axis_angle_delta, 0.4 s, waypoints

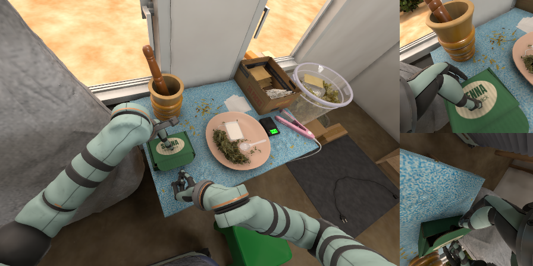R 472 -80 55, 89 3 -46, -33 73 -60, 0, tips 12 34 105, 14 42 105, 5 37 60. L 592 -62 54, -27 -45 -85, -93 -10 35, 39, tips 13 -3 105, 13 -72 105, 5 -36 61. Base. Head -17 30. Camera 342 -28 534, 46 -26 -85, -25 -96 15

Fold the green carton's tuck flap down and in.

right position: -0.3 0.0 0.4; rotation: -0.60 -0.71 0.37 16.8; thumb: 0.0 0.3 -0.1; index: 0.0 0.1 0.0; middle: 0.0 0.0 0.2
left position: 0.0 0.0 0.0; gripper: 4.0; thumb: 0.0 -0.1 0.0; index: 0.0 -0.3 0.0; middle: 0.0 0.0 0.1
base: 0.0 0.0 0.0
